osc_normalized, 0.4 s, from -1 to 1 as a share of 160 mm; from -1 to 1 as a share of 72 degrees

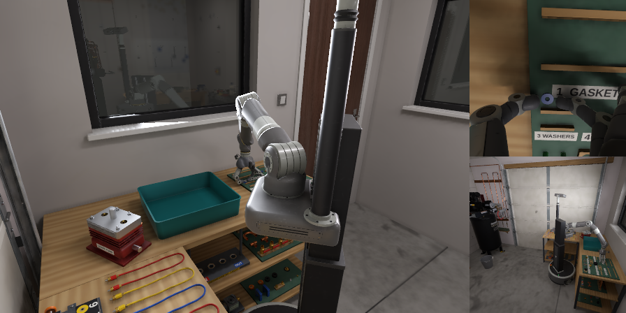R 330 -611 16, 0 0 -100, -68 -73 0, 27, tips 0 -26 158, 30 125 157, 0 24 160, -30 125 157. Base. Camera 9 858 753, 24 -90 -35, -97 -25 0

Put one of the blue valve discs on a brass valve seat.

[-0.003, 0.000, -0.008, 0.000, 0.000, 0.000, 0.76, 0.000, 0.025, -0.001, 0.000, 0.000, 0.000, 0.000, -0.029, -0.003, 0.000, 0.000, 0.000, 0.000, 0.000, 0.000]
